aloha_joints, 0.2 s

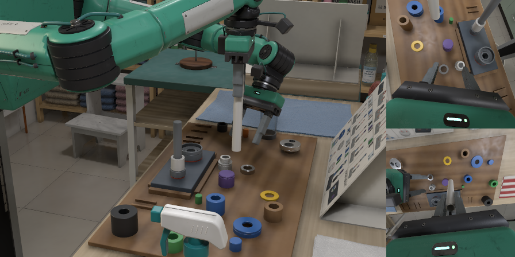R joints 94 20 -80 81 -89 101 58, 648 -57 264, 1 -1 -100, 7 -100 1, 19. L joints 73 29 -76 77 107 -79 110, 644 67 104, -23 -53 -82, -92 39 1, 58. Torso joints 692. Base. Camera 860 -1105 619, -26 88 -39, 96 29 1
[1.271, 0.506, -1.323, 1.340, 1.866, -1.380, 1.920, 0.53, 1.637, 0.348, -1.399, 1.417, -1.551, 1.771, 1.009, 0.17, 0.692, 0.000, 0.000, 0.000]

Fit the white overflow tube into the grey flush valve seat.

[1.280, 0.386, -1.351, 1.196, 1.810, -1.250, 2.060, 0.53, 1.667, 0.318, -1.422, 1.537, -1.485, 1.751, 1.097, 0.00, 0.690, 0.000, 0.000, 0.000]
